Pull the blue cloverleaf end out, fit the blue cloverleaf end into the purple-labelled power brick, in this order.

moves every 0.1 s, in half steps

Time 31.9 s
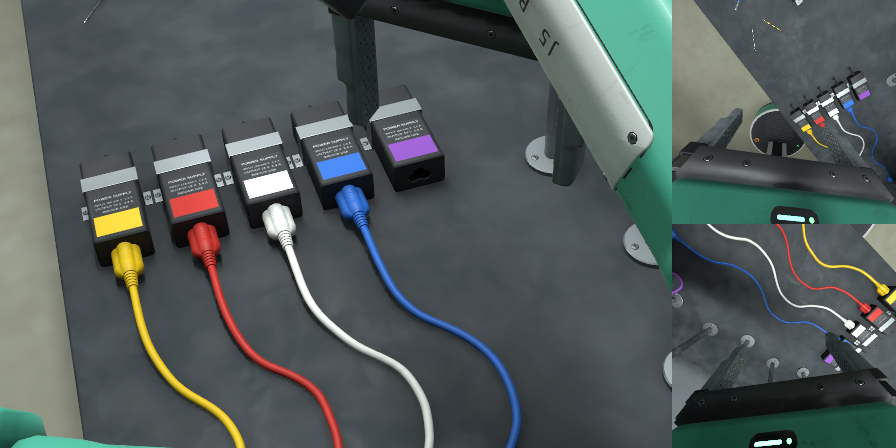C545 R508602363500600499413501549110e536584284 L438581453499600500587500451110e345538445

R497498500 L497498500
R497502500 L497502500
R496512498e500516503 L496514498e503518500
R496528498e501532504 L496528498e503534500
R497542500e501544504 L497540500e503546500
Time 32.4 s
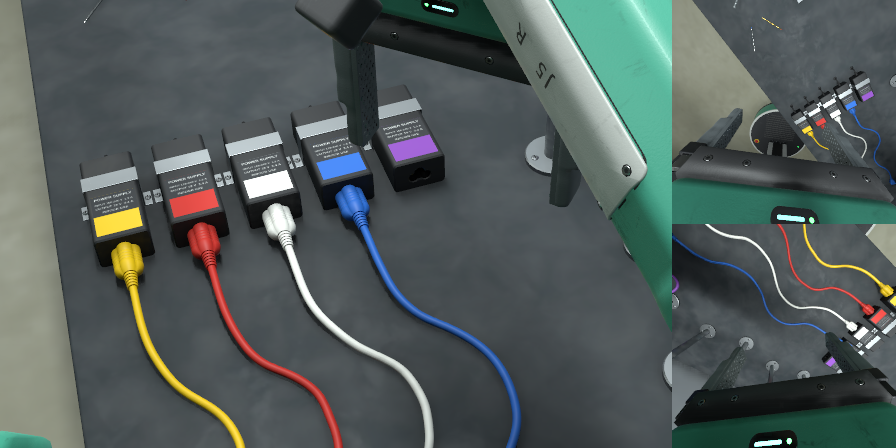C545 R507607363500600499413500549110e536587283 L437586453499600500587500451110e345542445

R498548501e498548501 L499550498e504548502
R499548498e500546500 L499550498e503548503
R497542497e500542500 L496542498e504544502
R496536498e500540503 L496536498e503542500
R497534500e501540504 L496536498e503542500
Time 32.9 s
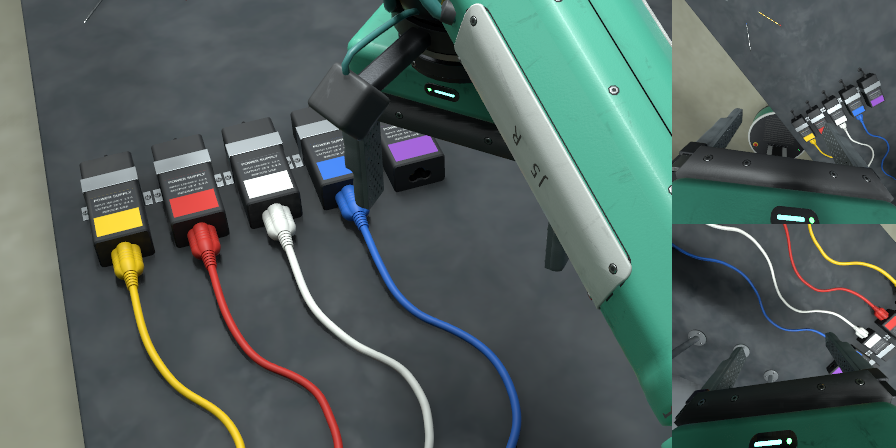C545 R507619363500600499413500549110e536599283 L438599453499600500587500451110e345553445

R497536500e501542504 L497536500e504542499
R497540500e501544504 L497540500e504544499
R497542500e501546504 L499542498e503546500
R499540498e501544504 L499540498e504546502
R499530498e500538506 L497530500e504540499
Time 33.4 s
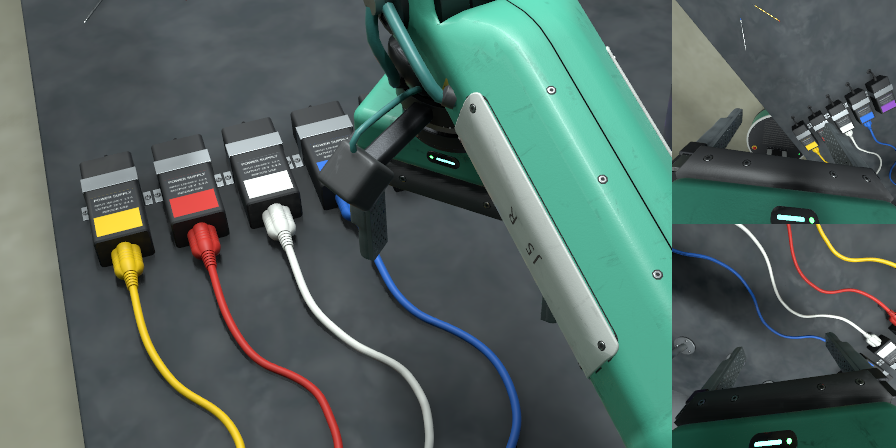C545 R508630363500600499413500549110e536611283 L438610453499600500587500451110e345565445

R497516500e501530507 L496518498e503528497
hold
hold
L497498500
hold
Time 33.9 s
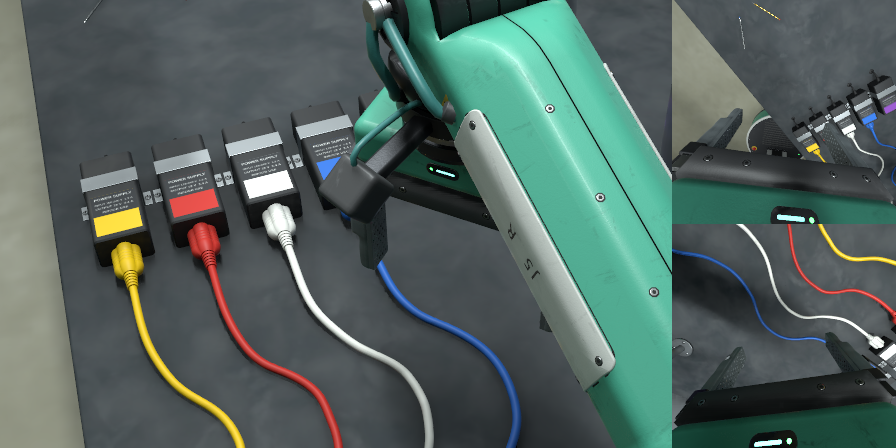C545 R508632363500600499413500549110e537614284 L438611453499600500587500451110e346568445

hold
hold
R497498500500504500500
R495500504500510500500
R494502511500516500500
R493502517501522502500
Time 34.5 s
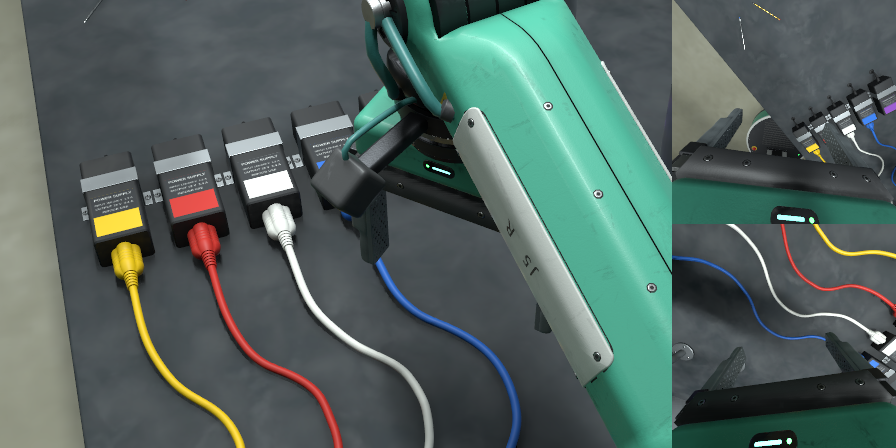C545 R507632364500600499415500553110e537614285 L438611453499600500587500451110e346568445

R493502519501528502500
R491504524501534502500e501498523
R490504528500542503500e501494528
R488504532500548503500e501500534
R486506536498552501500e502504536
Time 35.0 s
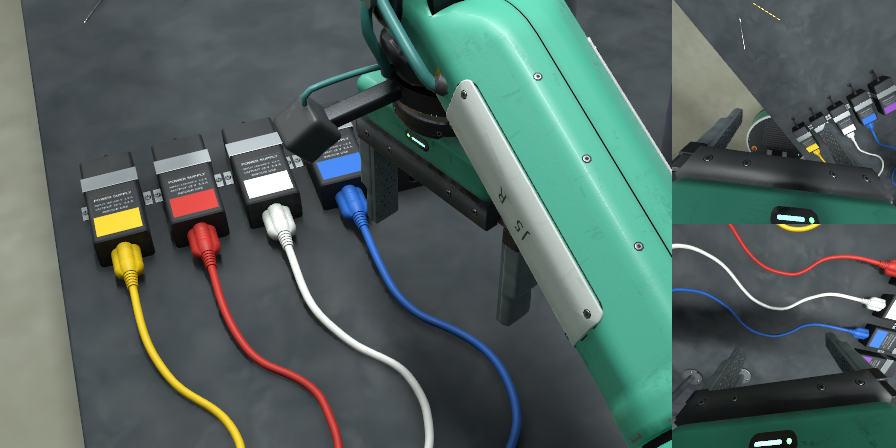C545 R505634371497600500441499581110e537614292 L438611453499600500587500451110e346568445

R486508539498554501500e500502540
R485506540500558503500e499496538
R483508541498564501500e499494541
R481508543498566501500e497494542
R480508544498566501500e495498546
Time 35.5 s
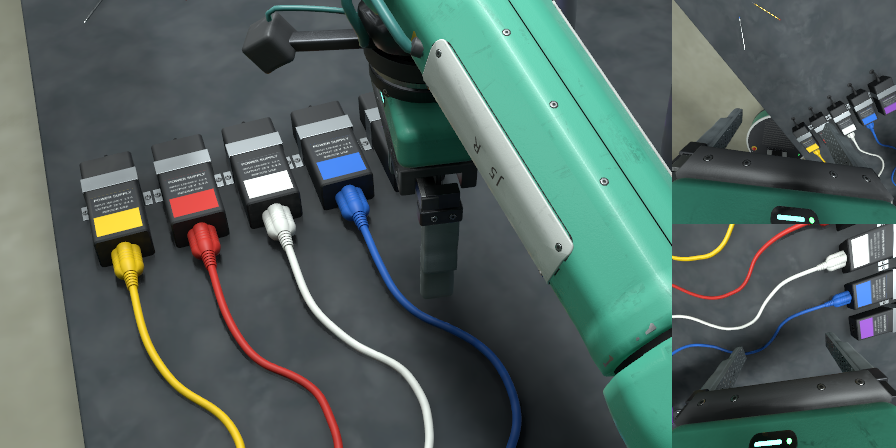C545 R502636381496600499487500599110e537613302 L438611453499600500587500451110e346568445

R479508542500566500500e494494545
R479510542499566498500e494496545
R480508541497566500500e493492546
R482508540497566500500e493492541
R480506538499562498500e493492538
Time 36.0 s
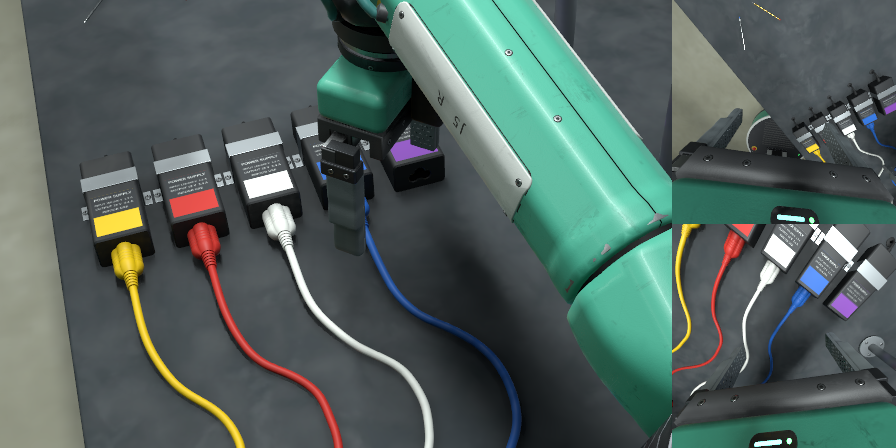C545 R497639393497600499548502588110e535611313 L438612453499600500587500451110e346568445

R481506536500558497500e492490536
R482508531500554497500e492496533
R484504530500552500500e492490531
R484506527499546498500
R486502523500540497500
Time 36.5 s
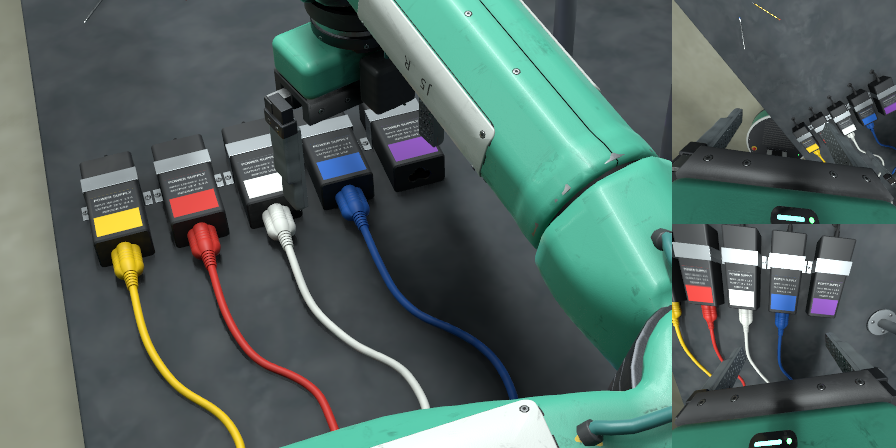C545 R493641403498600500587501549110e533609322 L438611453499600500587500451110e346569445

R487504519500532497500
R491502514502526499500e496492514
R492502509500520500500
R495500507500514500500
R497500503
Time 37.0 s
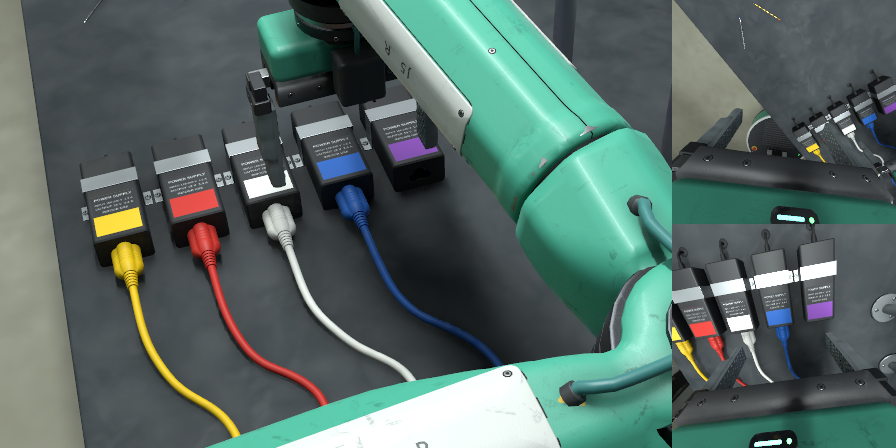C545 R491643407500600500596500527110e532607326 L438611453499600500587500451110e346568445

hold
hold
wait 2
R497496500
R496496498
hold
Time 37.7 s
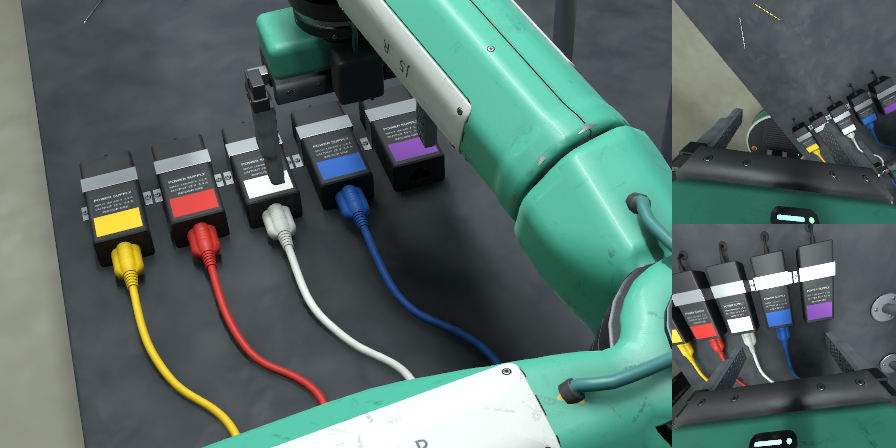C545 R491642407500600500596500527110e532607326 L438611453499600500587500451110e345568445

hold
hold
R499504498502500499460
R497510500500500497460
R496516498499502498460
R496520498500500500464
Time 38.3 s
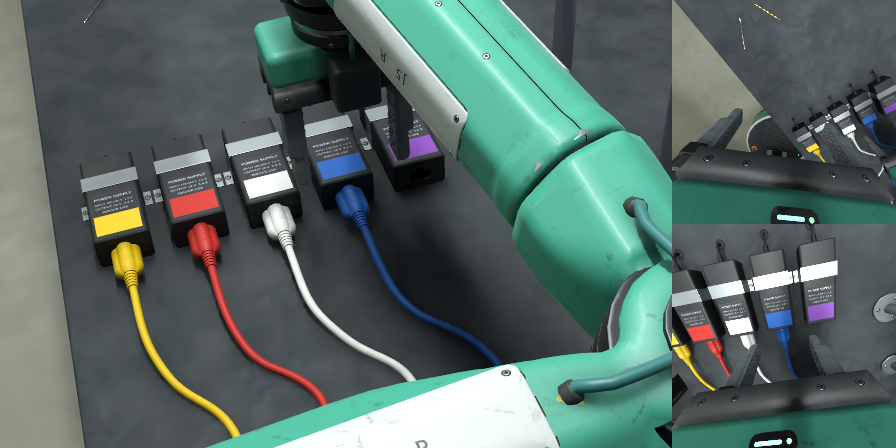C545 R490645407501600500596499527059e532608326 L438611453499600500587500451110e346568445

R499524498
R497530500
R497538500
R496544498
R499536498
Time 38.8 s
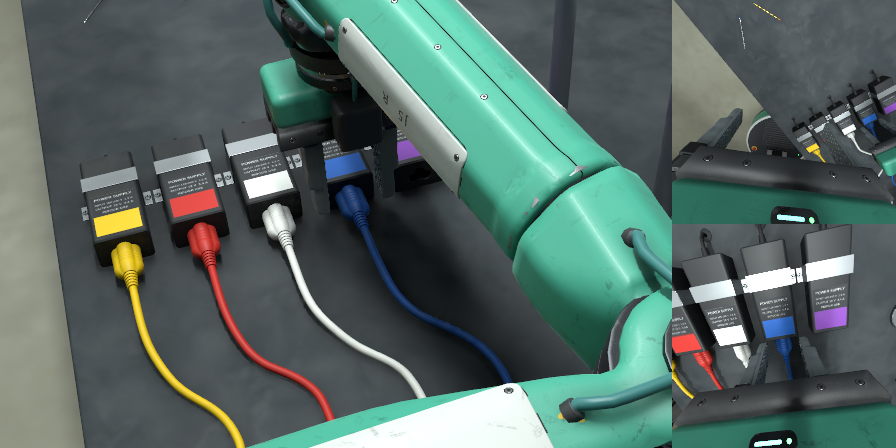C545 R490654407500600500596500527042e532613325 L438611453499600500587500451110e346568445

R499520498
R497508500
hold
hold
R499496498500502500460
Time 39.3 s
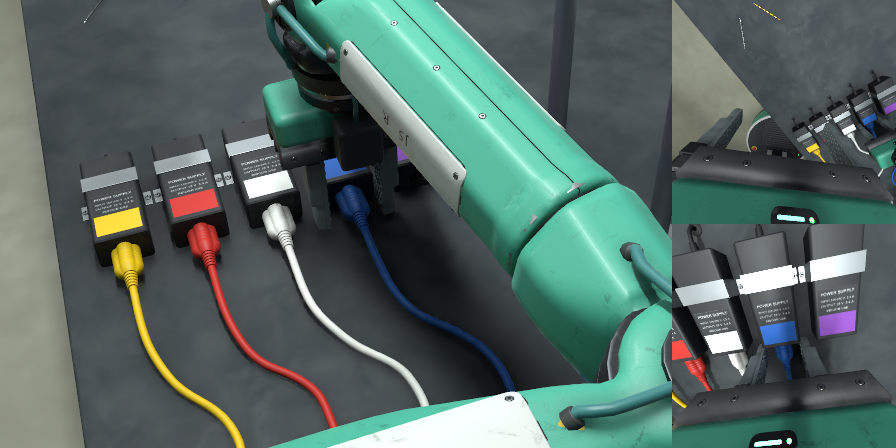C545 R490657407500600500596500527042e532614325 L438611453499600500587500451110e346568445

R499498498500500500460
R499498498500500500462
hold
hold
hold
R501498492
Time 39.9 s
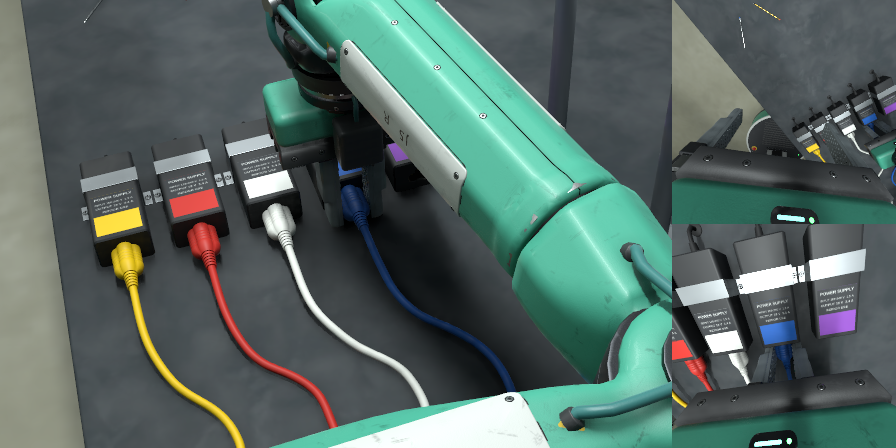C545 R490657407500600500596500527021e532614325 L438611453499600500587500451110e346568445

R502498485499502498500
R503498479
R506496473
R506498471
R508498469
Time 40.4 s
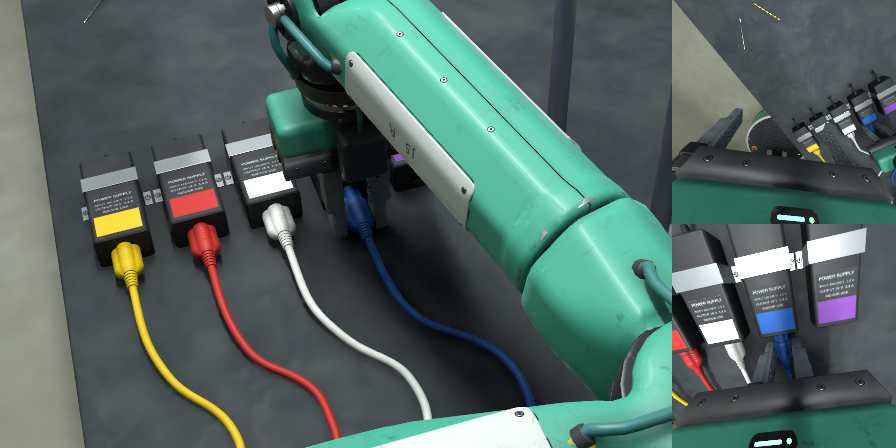C545 R491657404501600500597499526021e533614322 L438611453499600500587500451110e345568445

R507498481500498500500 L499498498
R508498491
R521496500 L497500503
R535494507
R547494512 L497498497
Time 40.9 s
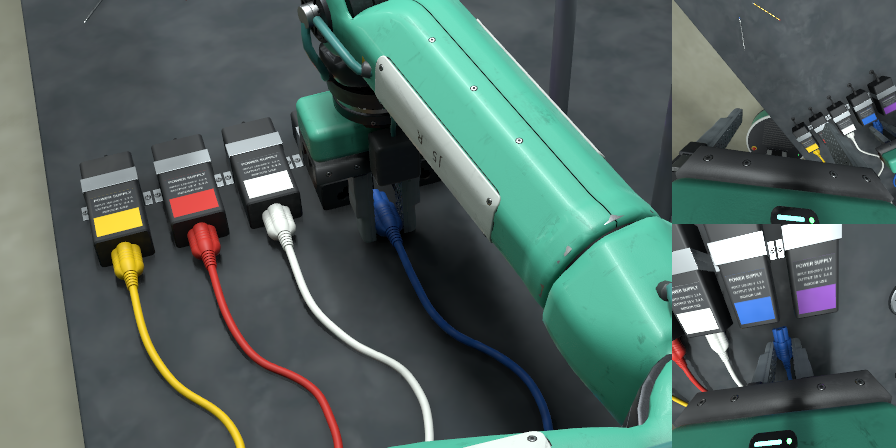C545 R496657402500600500596500527021e534614318 L438611453499600500587500451110e346568445

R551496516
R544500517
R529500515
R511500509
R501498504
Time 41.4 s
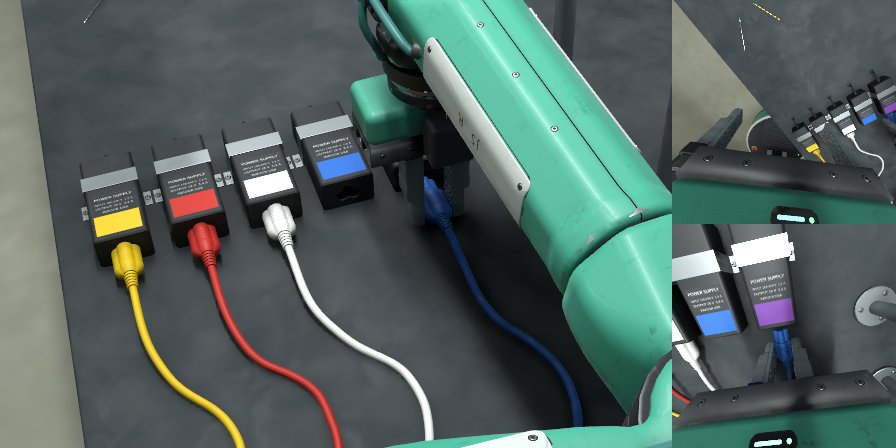C545 R506657406500600500596500527021e534614318 L438611453499600500587500451110e346568445

R498498501
R498498501
hold
L497498500
hold
R496498501
R495498504
R495498507
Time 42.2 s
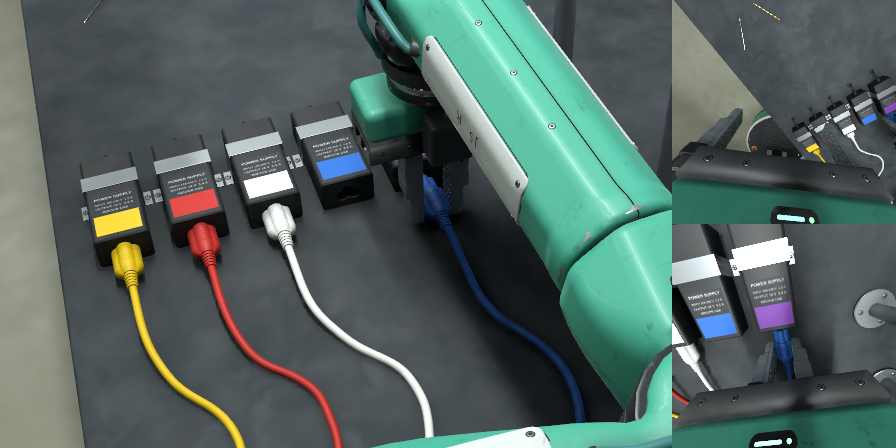C545 R506657406500600500596500527021e534614319 L438611453499600500587500451110e346568445

R495498510
R494498511
R495498510
R495498510503500500500
hold
